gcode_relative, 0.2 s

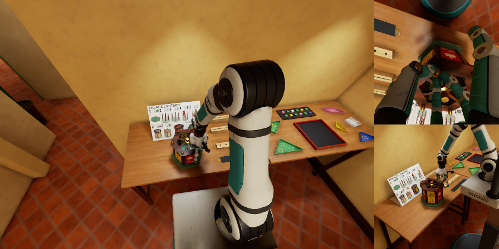R 457 54 1057, 0 -1 -100, 57 82 0, 10, tips 0 -13 145, 89 -29 145, 8 11 146, -7 11 146, -90 -29 145. Base. Camera 19 178 1816, 64 -8 -76, -13 -99 0

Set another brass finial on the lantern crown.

G91 G1 X-0.2 Y-0.2 Z-4.7 A0.0 B0.0 C0.0 S0.0
